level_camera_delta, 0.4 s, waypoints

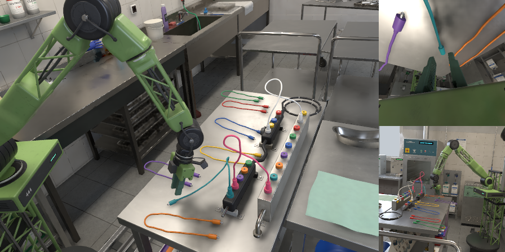R -143 774 790, -32 94 -14, 40 0 -92, 29. Base. Camera 829, -6 53 85, 99 12 0

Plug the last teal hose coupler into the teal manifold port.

R482551493503500494500 B500500500
